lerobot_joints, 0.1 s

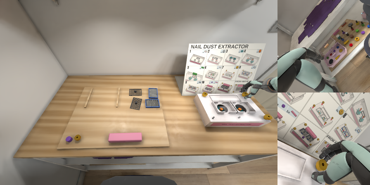R joints 52 93 -57 78 95 -48 41, 542 -582 880, -2 0 -100, 94 -34 -2, 33, tips 13 16 104, 20 62 105, 5 62 105. L joints -37 25 -17 81 39 9 -22, 70 331 469, 0 0 -100, -100 0 0, 81, tips 13 10 103, 18 -89 104, 3 -89 105. Torso joints 195. Base. Head 0 38. Camera 172 -1 1313, 66 0 -75, 0 -100 0
{"right_j1.pos": 52.4, "right_j2.pos": 92.9, "right_j3.pos": -56.9, "right_j4.pos": 78.3, "right_j5.pos": 95.2, "right_j6.pos": -48.2, "right_j7.pos": 40.9, "right_grip.pos": 41, "right_thumb_x.pos": 12.7, "right_thumb_y.pos": 16.4, "right_thumb_z.pos": 104.3, "right_index_x.pos": 19.8, "right_index_y.pos": 62.4, "right_index_z.pos": 105.1, "right_middle_x.pos": 5.5, "right_middle_y.pos": 62.3, "right_middle_z.pos": 105.4, "left_j1.pos": -36.7, "left_j2.pos": 25.0, "left_j3.pos": -17.3, "left_j4.pos": 81.1, "left_j5.pos": 39.4, "left_j6.pos": 9.3, "left_j7.pos": -22.2, "left_grip.pos": 100, "left_thumb_x.pos": 12.7, "left_thumb_y.pos": 10.3, "left_thumb_z.pos": 103.3, "left_index_x.pos": 17.8, "left_index_y.pos": -89.0, "left_index_z.pos": 104.3, "left_middle_x.pos": 3.4, "left_middle_y.pos": -89.5, "left_middle_z.pos": 105.3, "t1.pos": 195.4, "forward.pos": 0.0, "left.pos": 0.0, "turn_left.pos": 0.0, "pan.pos": 0.0, "tilt.pos": 37.9}

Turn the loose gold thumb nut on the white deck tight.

{"right_j1.pos": 47.5, "right_j2.pos": 89.4, "right_j3.pos": -48.5, "right_j4.pos": 67.0, "right_j5.pos": 123.4, "right_j6.pos": -50.9, "right_j7.pos": -7.1, "right_grip.pos": 42, "right_thumb_x.pos": 12.7, "right_thumb_y.pos": 16.0, "right_thumb_z.pos": 104.3, "right_index_x.pos": 20.3, "right_index_y.pos": 63.0, "right_index_z.pos": 105.5, "right_middle_x.pos": 5.4, "right_middle_y.pos": 62.4, "right_middle_z.pos": 105.4, "left_j1.pos": -36.7, "left_j2.pos": 25.0, "left_j3.pos": -17.3, "left_j4.pos": 81.2, "left_j5.pos": 39.4, "left_j6.pos": 9.2, "left_j7.pos": -22.2, "left_grip.pos": 100, "left_thumb_x.pos": 12.7, "left_thumb_y.pos": 10.2, "left_thumb_z.pos": 103.3, "left_index_x.pos": 17.8, "left_index_y.pos": -89.0, "left_index_z.pos": 104.3, "left_middle_x.pos": 3.4, "left_middle_y.pos": -89.4, "left_middle_z.pos": 105.3, "t1.pos": 195.4, "forward.pos": -0.1, "left.pos": 0.2, "turn_left.pos": 0.0, "pan.pos": 0.0, "tilt.pos": 37.9}
